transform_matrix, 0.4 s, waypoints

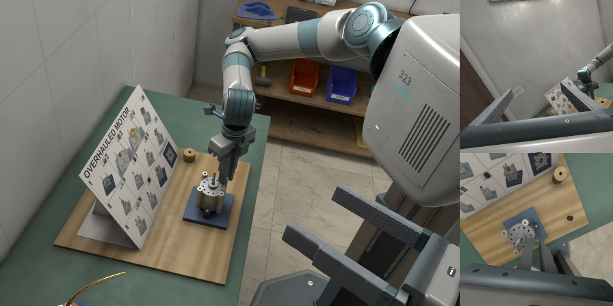R 361 -276 947, 0 0 -100, -92 -40 0, 15. L 460 188 1391, 48 -87 -7, -85 -45 -27, 128. Base. Camera 730 433 1783, -34 -65 -68, -93 35 13
right matrix: 0.399 -0.917 -0.003 0.361 -0.917 -0.399 0.000 -0.276 -0.001 0.003 -1.000 0.947; gripper: 0.015
left matrix: -0.201 -0.853 0.482 0.460 -0.189 -0.449 -0.873 0.188 0.961 -0.267 -0.072 1.391; gripper: 0.128
base: 0.000 0.000 0.000

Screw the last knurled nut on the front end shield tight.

right matrix: 0.174 -0.985 -0.004 0.362 -0.985 -0.174 0.001 -0.277 -0.001 0.004 -1.000 0.948; gripper: 0.011
left matrix: -0.202 -0.853 0.482 0.460 -0.189 -0.449 -0.873 0.188 0.961 -0.267 -0.071 1.391
